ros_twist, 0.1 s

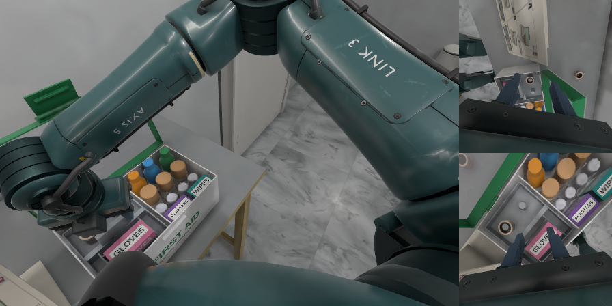R 366 95 168, 26 -3 -96, -10 -100 0, 42. L 382 262 300, 0 1 -100, 99 17 0, 54. Base. Head -22 47. Camera 103 -30 554, 63 -26 -73, -38 -92 0

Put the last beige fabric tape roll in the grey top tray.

right_twist: {linear: {x: 0.000, y: 0.000, z: 0.000}, angular: {x: 0.00, y: 0.00, z: 0.00}}
right_gripper: {position: 0.042}
left_twist: {linear: {x: 0.000, y: 0.000, z: 0.000}, angular: {x: 0.00, y: 0.00, z: 0.00}}
left_gripper: {position: 0.054}
cmd_vel: {linear: {x: -0.123, y: 0.100}, angular: {z: -0.62}}
head: {pan: 0.00, tilt: 0.00}
